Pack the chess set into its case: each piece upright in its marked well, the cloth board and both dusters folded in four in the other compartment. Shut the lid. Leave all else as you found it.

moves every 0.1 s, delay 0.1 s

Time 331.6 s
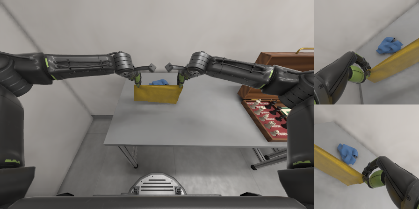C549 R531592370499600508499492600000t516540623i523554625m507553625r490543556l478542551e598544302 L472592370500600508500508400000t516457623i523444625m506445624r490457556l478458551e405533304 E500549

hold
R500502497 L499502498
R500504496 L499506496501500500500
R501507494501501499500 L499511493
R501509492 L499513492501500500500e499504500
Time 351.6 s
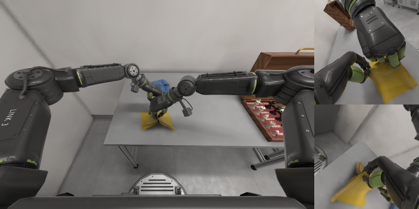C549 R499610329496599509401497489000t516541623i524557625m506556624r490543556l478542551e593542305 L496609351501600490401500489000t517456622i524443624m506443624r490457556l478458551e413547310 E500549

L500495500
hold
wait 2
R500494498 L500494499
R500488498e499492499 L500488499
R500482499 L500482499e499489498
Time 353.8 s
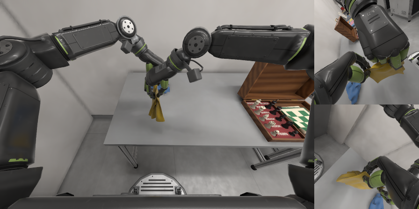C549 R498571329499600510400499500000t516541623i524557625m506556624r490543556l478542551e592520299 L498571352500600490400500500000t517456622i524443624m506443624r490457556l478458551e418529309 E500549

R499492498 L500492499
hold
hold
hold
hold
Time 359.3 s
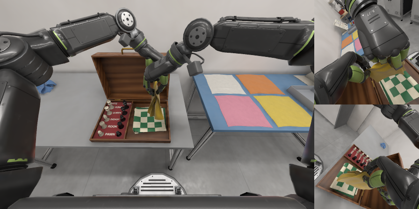C549 R497569328499600510400499501000t515541623i524557625m506556624r490543556l478542551e591519299 L497568352500600490400500501000t517456622i524443624m506443624r490457556l478458551e418528309 E500549

hold
hold
R506501499 L506501499
R512504499 L512504499
R519507500 L519507500
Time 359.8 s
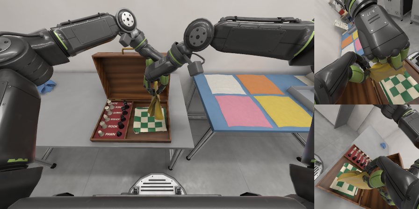C549 R499569328500600510400500501000t515541623i524557625m506556624r490543556l478542551e594520298 L499569352500600490400500501000t517456622i524443624m506443624r490457556l478458551e421529310 E500549

R524509500 L524509501
R526510500 L526510500
R526510500e519509489 L526510500
R526510500500500499500 L526510500
R525510500 L525510500e523503504
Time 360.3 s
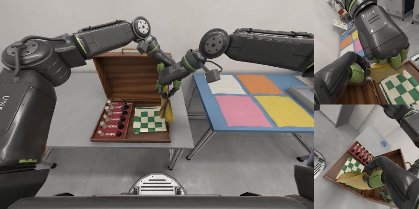C549 R512575329499600510400499501000t515541623i524557625m506556624r490543556l478542551e604526293 L512574352500599490400500501000t517456622i524443624m506443624r490457556l478458551e431532313 E500549

R524511500 L523511500
R521511500 L520511501
R515514500 L515514500
R510516499 L510516499
R508517499 L507517499
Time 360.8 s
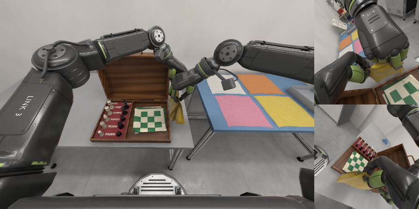C549 R523582330500600510400500501000t516541623i524557625m506556624r490543556l478542551e610532288 L523582353500599490400500501000t517456622i524443624m506443624r490457556l478458551e440535315 E500549

R508517499 L507517499
R508517499e505506496 L508517499
R507517499 L507516499
R502514499 L502515499e504506501
R498513499 L498513499
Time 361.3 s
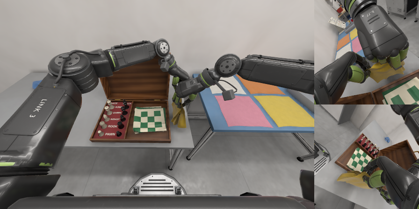C549 R527591330500600509400500501000t516541623i524557625m506556624r490543556l478542551e613536286 L527591353500599490400500501000t517456622i524443624m506443624r490457556l478458551e443540316 E500549

R496512499 L496511499
R495512499 L495511499
R493510498 L493510499
R491508498 L491508499
R487504499 L487504499
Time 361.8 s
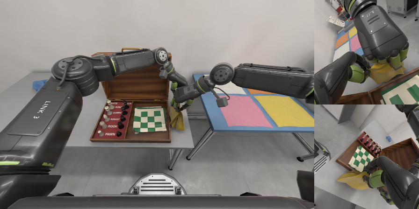C549 R525598329500600509400500501000t516541623i524557625m506556624r490543556l478542551e611538289 L525598353500599490400500501000t517456622i524443624m506443624r490457556l478458551e440543316 E500549

R484501499 L484501499
R483499499 L483499499
R483499499 L483499499
R483500499e488494510 L484500499e487498498
R484500499 L484500499
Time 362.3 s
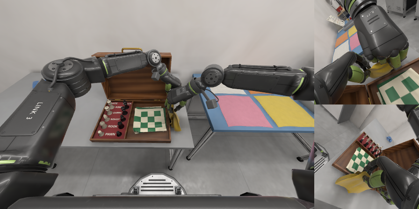C549 R517599330500600509400500501000t516541623i524557625m506556624r490543556l478542551e606536294 L517599353500600490400500501000t517456622i524443624m506443624r490457556l478458551e433543315 E500549

R484501499 L484501499
R484503498 L483503499
R484504498 L484504498
R484503499 L484504499
R484503499 L484503499
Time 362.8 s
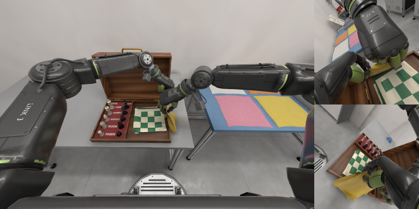C549 R509601329500600509400500501000t516541623i524557625m506556624r490543556l478542551e600536299 L509601352500600490400500501000t517456622i524443624m506443624r490457556l478458551e425544314 E500549

R485504499 L485503499
R488503499 L488502499
R491501498 L491502499
R495500499 L495500499
hold
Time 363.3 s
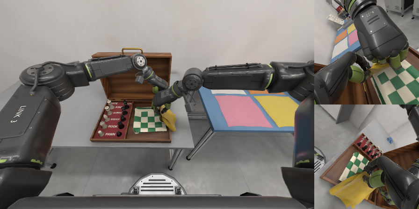C549 R503603329500600509400500501000t515541623i524557625m506556624r490543556l478542551e595536303 L503603353500600490400500501000t517456622i524443624m506443624r490457556l478458551e421546313 E500549

hold
hold
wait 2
R501499499 L501499499
hold
hold
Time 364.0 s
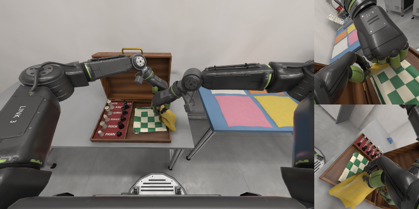C549 R503603329500600509400500501000t516541623i524557625m506556624r490543556l478542551e595536302 L503603353500600490400500501000t517456622i524443624m506443624r490457556l478458551e421546313 E500549

hold
R497500499 L497500498e500496500
R494501499 L494501499e497499499
R491502499 L491502500e496501499
R489504499e489498506 L489504499e493504498
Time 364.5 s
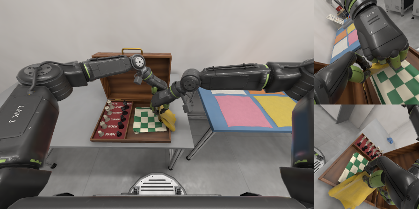C549 R501604330500600509400500501000t516541623i524557625m506556624r490543556l478542551e594536304 L501604353500600490400500501000t517456622i524443624m506443624r490457556l478458551e420545313 E500549

R488504499 L488504499
R488504499501500500500 L488504499
R488505499 L488505499
R489504500 L488504500
R489504499 L489504499
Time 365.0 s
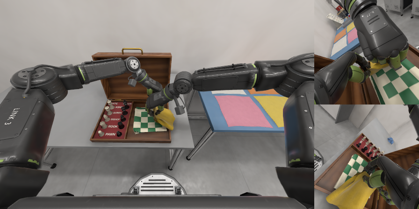C549 R495607330500600510400500501000t516541623i524557625m506556624r490543556l478542551e588536307 L495607353500600490400500501000t517456622i524443624m506443624r490457556l478458551e415547311 E500549

R489505499 L489505499
R489505499500500499500 L489506499500500499500
R490506499 L490506499
R490507499500500498500 L490507499500500498500
R490507499 L491507499
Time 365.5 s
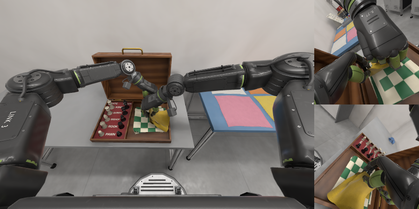C549 R489610330502600510400502501000t516541623i524557625m506556624r490543556l478542551e581537310 L489610353502599490400502501000t517456622i524443624m506443624r490457556l478458551e411550309 E500549

R490507499501500498500 L490507499500500498500
R491507499501500498500 L491506499500500498500e495504498
R493505499 L493505499
R495503499500500499500 L495503499500500499500
R498502499 L497502499
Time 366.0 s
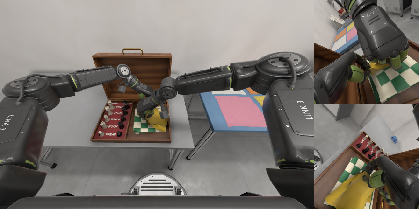C549 R485614330505599510400505501000t516541623i524557625m506556624r490543556l478542551e576538312 L485614353505599490400505501000t517456622i524443624m506443624r490457556l478458551e408553308 E500549

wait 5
L501499499
hold
hold
hold
R499499498 L500500498
R497500498500501499500 L498501497500501499500
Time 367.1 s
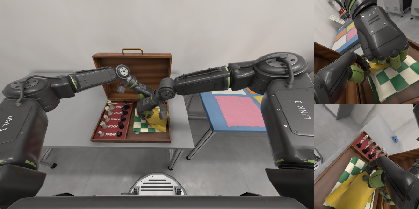C549 R484615330505599510400505501000t516541623i524557625m506556624r490543556l478542551e575538312 L485615353505599490400505501000t517456622i524443624m506443624r490457556l478458551e408553308 E500549

R495502497 L496502497
R494503496500501498500 L495502496500501498500
R493504495500501498500e488496502 L495503496
R493503496e488494501 L495503496500501498500
R494503496500502499500e488499502 L495503496500502498500
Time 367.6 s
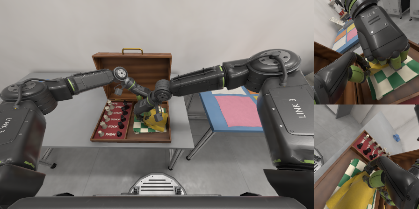C549 R481616328508599510400508502000t516541623i524557625m506556624r490543556l478542551e570535313 L482616351508599490400508503000t517456622i524443624m506443624r490457556l478458551e405555306 E500549

R494503496500502498500e490500502 L495503496
R494503496500502498500 L495504496500501499500
R495504496500502498500 L496504496500501498500
R494504496500502498500 L496503496500502498500
R494504496500502498500 L497504495500502498500
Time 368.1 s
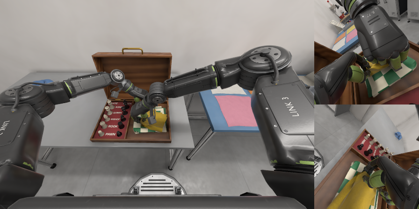C549 R478618327512599509401512506000t515541623i524557625m506556624r490543556l478542551e564535314 L480618350511599489401512506000t517456622i524443624m506443624r490457556l478458551e403558305 E500549

R495504495500502498500 L497504496500502498500
R495504495500502498500e493506502 L497504496500502498500
R496503496e497509502 L498503497500501498500
R497502497500501499500e498510502 L499502497
L500500498
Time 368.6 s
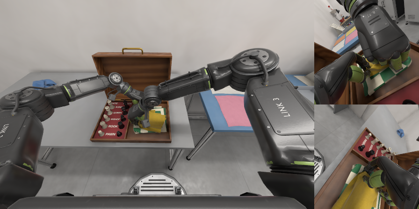C549 R475621325516598508402515509000t515541623i524557625m506556624r490543556l478542551e561537315 L478621348514598489401515508000t517456622i524443624m506443624r490457556l478458551e401560303 E500549

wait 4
R501499499
hold
hold
R504495499500499501500 L502495500500500501500
R506490500500499502500 L505490500500499502500
R509485500501498504500 L507484500501498503500
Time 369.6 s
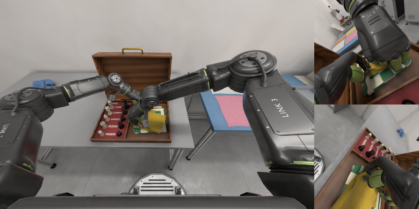C549 R476620325515598508401514509000t515541623i524557625m506556624r490543556l478542551e563537315 L479620348513598489401514508000t517456622i524443624m506443624r490457556l478458551e401559304 E500549

R511481500501498504500 L509481500501498504500e505483505
R512479501500497504500 L510479501500498505500
R512479501500497504500 L510478501500497505500
R512480501500498504500 L510479501500497504500
R512480501500498503500e519493494 L510480502500498503500
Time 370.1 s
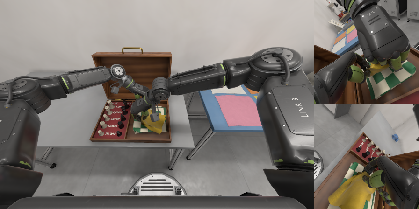C549 R481610326507599510400507504000t515541623i524557625m506556624r490543556l478542551e574535312 L482609349506599490400507503000t517456622i524443624m506443624r490457556l478458551e404550306 E500549

R513479502500499502500 L511480502
R512480502500499502500 L511480502501500502500
R512481501 L511480502
R512480502500499501500 L511479502500499501500
R512480502500499501500 L511479502500499501500
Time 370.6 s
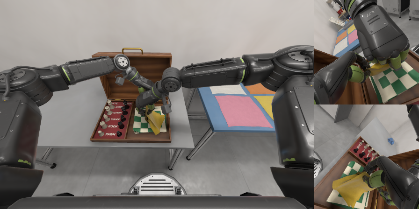C549 R487600328503599510400503502000t515541623i524557625m506556624r490543556l478542551e582532309 L488600351503599490400503502000t517456622i524443624m506443624r490457556l478458551e409544308 E500549

R512480502 L511480502500500502500e512488504
R512479502500499501500 L512480502e513487504
R512480501 L511480502500499501500e513487504
R510479501500500501500 L509479501500499501500
R507478500500500501500 L506478501
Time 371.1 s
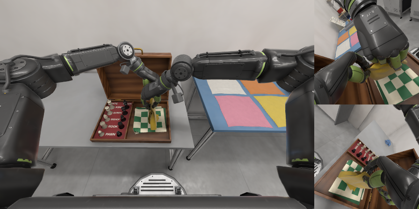C549 R493589329501599510400501501000t515541623i524557625m506556624r490543556l478542551e589530305 L494589352500599490400500501000t517456622i524443624m506443624r490457556l478458551e414538310 E500549

R504477501 L504477501
R503478501e502491496 L503478501
R503477500e501490496 L503477501
R503477500e501491496 L504477500
R504477500e501493497 L504477500
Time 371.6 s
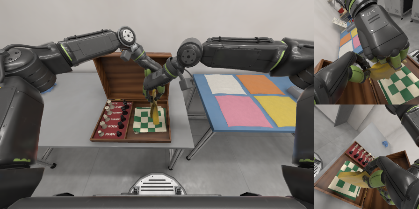C549 R496578330500599510400500501000t515541623i524557625m506556624r490543556l478542551e591526302 L496578353500599490400500501000t517456622i524443624m506443624r490457556l478458551e418533310 E500549

R503477500e501493497 L503477500
R502481500e500494498 L502481500
R501487500e500495498 L502487500
R501493499e501499499 L501493499
Re500501500 L500497499
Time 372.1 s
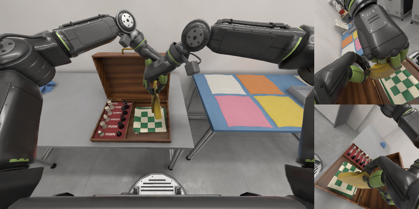C549 R497569331500599510400500501000t515541623i524557625m506556624r490543556l478542551e591523301 L497569354500599490400500501000t517456622i524443624m506443624r490457556l478458551e420529310 E500549

R500499499
hold
hold
hold
R499499498 L499499499
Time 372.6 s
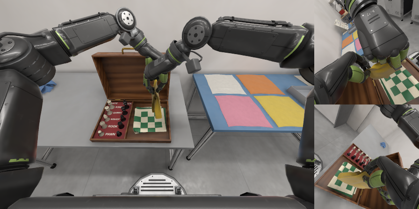C549 R497568331500599510400500501000t515541623i524557625m506556624r490543556l478542551e591523301 L497568354500599490400500501000t517456622i524443624m506443624r490457556l478458551e420529310 E500549

hold
R499499499
hold
hold
hold
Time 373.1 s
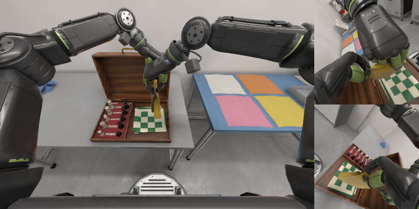C549 R497568331500599510400500501000t515541623i524557625m506556624r490543556l478542551e591523301 L497568354500599490400500501000t517456622i524443624m506443624r490457556l478458551e420529310 E500549

hold
B500503500
B500509500
B500516500
B500523500
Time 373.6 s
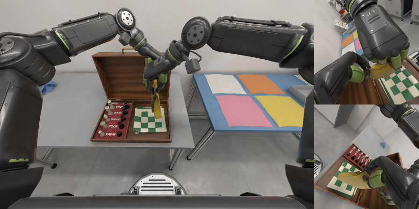C549 R497568331500599510400500501000t515541623i524557625m506556624r490543556l478542551e588523301 L497568354500599490400500501000t517456622i524443624m506443624r490457556l478458551e418529310 E500549

B500530501
B500537501
B500543501
B500548500
B500552501
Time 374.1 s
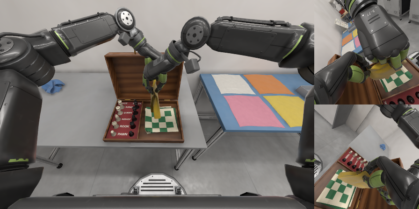C549 R497568331500599510400500501000t515541623i524557625m506556624r490543556l478542551e587523301 L497568354500599490400500501000t517456622i524443624m506443624r490457556l478458551e416529310 E500549

B500557501
B500561501
B500564501
B500567501
B500568501
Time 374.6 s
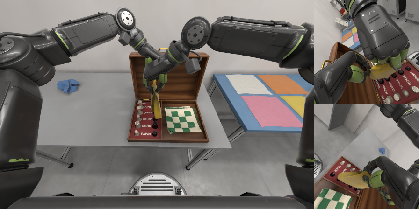C549 R497568331500599510400500501000t516541623i524557625m506556624r490543556l478542551e587523301 L497568354500599490400500501000t517456622i524443624m506443624r490457556l478458551e416529310 E500549

B500569501
B500569501
B500569501
B500567501
B500565501
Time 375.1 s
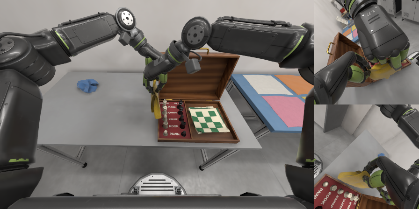C549 R497568331500599510400500501000t516541623i524557625m506556624r490543556l478542551e587523301 L497568354500599490400500501000t517456622i524443624m506443624r490457556l478458551e416529310 E500549

B500562501
B500559501
B500555500
B500551500
B500545501
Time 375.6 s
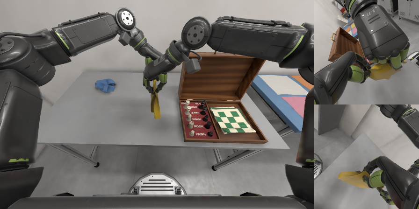C549 R497568331501599510400501501000t516541623i524557625m506556624r490543556l478542551e589523301 L497568354500599490400501501000t517456622i524443624m506443624r490457556l478458551e418529310 E500549

B500539501
B500532500
B500526500
B500519501
B500512501
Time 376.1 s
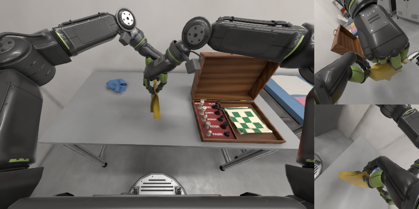C549 R497568331501599510400501501000t516541623i524557625m506556624r490543556l478542551e591523301 L497568354500599490400501501000t517456622i524443624m506443624r490457556l478458551e420529310 E500549

B500506500
hold
hold
hold
hold
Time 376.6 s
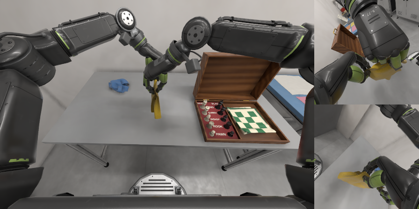C549 R497568331500599510400500501000t516541623i524557625m506556624r490543556l478542551e590523301 L497568354500599490400500501000t517456622i524443624m506443624r490457556l478458551e420529310 E500549

hold
hold
hold
R505503501 L505503500
R510508503 L510508503
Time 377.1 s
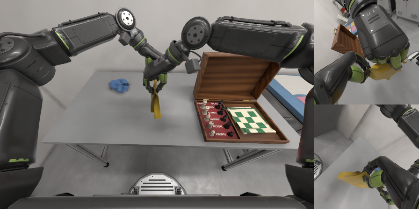C549 R497568331500599510400500501000t516541623i524557625m506556624r490543556l478542551e591523301 L497568354500599490400500501000t517456622i524443624m506443624r490457556l478458551e420529310 E500549

R517514505 L517514505
R521517506 L521517507500501500500
R523519507500501500500 L522519507
R522519507 L522519507
R522519507 L522518507501500500500
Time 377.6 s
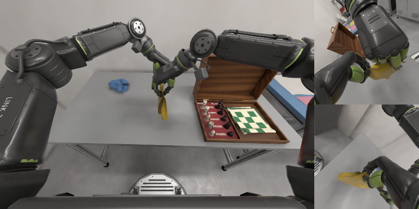C549 R507577334500599510400500502000t516541623i524557625m506556624r490543556l478542551e599531299 L507577357500599489400500502000t517456622i524443624m506443624r490457556l478458551e430535314 E500549

R522518507e513511493 L521518507e527508506
R520518506 L519519506501501500500
R517518504500501500500 L517519504
R514519502 L514519502
R511519500 L511518500
